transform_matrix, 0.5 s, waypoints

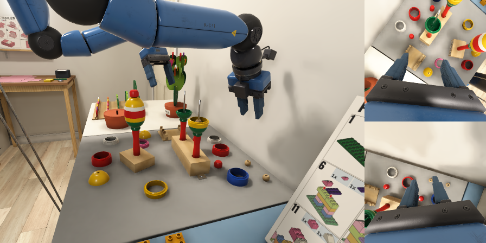R 715 -74 177, 41 21 -89, 46 -89 0, 35. L 515 185 221, 21 -42 -88, -89 -45 0, 75. Base. Camera 347 -535 339, 31 89 -34, 95 -31 4
right matrix: 0.791 0.457 0.406 0.715 0.404 -0.890 0.213 -0.074 0.458 -0.004 -0.889 0.177; gripper: 0.035
left matrix: 0.402 -0.892 0.209 0.515 -0.788 -0.453 -0.416 0.185 0.466 0.002 -0.885 0.221; gripper: 0.075
base: 0.000 0.000 0.000

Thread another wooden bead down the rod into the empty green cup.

right matrix: 0.789 0.453 0.416 0.725 0.399 -0.892 0.214 -0.082 0.468 -0.003 -0.884 0.051
left matrix: 0.403 -0.891 0.208 0.514 -0.789 -0.454 -0.415 0.185 0.464 0.003 -0.886 0.096
